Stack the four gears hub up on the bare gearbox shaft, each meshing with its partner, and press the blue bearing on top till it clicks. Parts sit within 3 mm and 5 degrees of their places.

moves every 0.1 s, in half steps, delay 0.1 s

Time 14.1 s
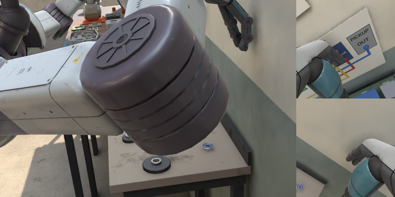C523 R527564458500600501599500515119t521486652i530630654m506630655e498539341 L510560623500600500401500483119t521513652i530370654m506370654e401580640

hold
Ri499500500m500498500
Ri497500500m500476498
Ri494500500m501446482
Ri493500499m502433454
Rm502451448
Rm502478462
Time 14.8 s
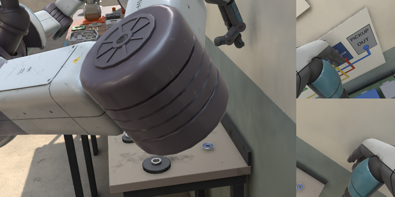C523 R527564458500600501599500516090t521486652i523627654m507565623e498539341 L510560623500600500401500483119t521513652i530370654m506370654e401580640

hold
Rm501498492
Ri499499500m500500494
R499502503t500503501i499496500
R500504510t500507501i500493500
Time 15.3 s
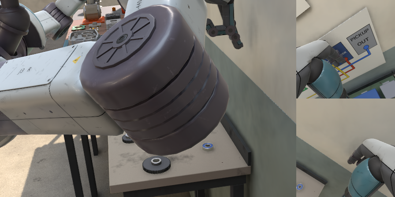C523 R527564458500600501599500516082t521486652i522623655m509554594e498539341 L510560623500600500401500483119t521513652i530370654m506370654e401580640

R499510520t500510501i500493499
R497516528t500511501i500493499
R496524541t500510500i500493499
R496530551t500510500i500492500
R495538561502502499500t500511500i500490496
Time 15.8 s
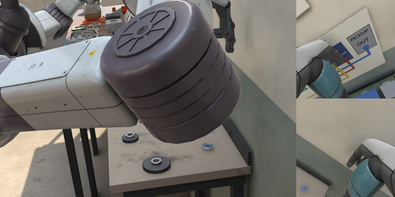C523 R527569467500600501599500516058t522503653i522609655m508554593e505539349 L510560623500600500401500483119t521513652i530370654m506370654e401580640

R493544568t500510499i501489491e539498558
R493546572503502498500t500510493i502490485
R493546572t502510486i503491484
R494550569t502510483i501497492
R494552569502500499500t501505489i501496495
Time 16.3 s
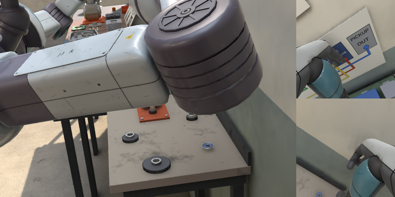C523 R525580483501600502599499514035t523519644i524593637m508554593e513539363 L510560623500600500401500483119t521513652i530370654m506370654e401580640

R495552568503502498500t500505493i500497499
R495552568t500502499i500498499
R494554567t501509497i501493498m500500497e528516573
R493556568502502499500t500501499i500500499m500500501
R494556567503502498500t500500499i500498500m500500501
